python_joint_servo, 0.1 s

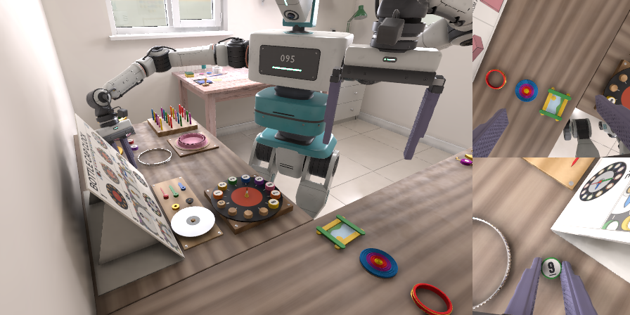R joints 82 64 -100 65 -65 73 -92, 496 -438 18, 2 34 -94, 100 -6 0, 28. L joints 127 40 -114 73 -64 100 -146, 520 300 316, 0 0 -100, 9 -100 0, 128. Torso joints 308. Base. Camera 1030 315 537, -76 -43 -49, -50 87 1
right.servo_j([1.436, 1.110, -1.753, 1.133, -1.133, 1.265, -1.597])
right.gripper.move(0.028)
left.servo_j([2.214, 0.699, -1.984, 1.266, -1.122, 1.741, -2.549])
left.gripper.move(0.128)
torso.move(0.308)
base.move(0.000, 0.000, 0.000)

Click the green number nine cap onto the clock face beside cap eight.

right.servo_j([1.493, 1.149, -1.739, 1.194, -1.156, 1.302, -1.511])
right.gripper.move(0.018)
left.servo_j([2.214, 0.700, -1.984, 1.268, -1.122, 1.741, -2.549])
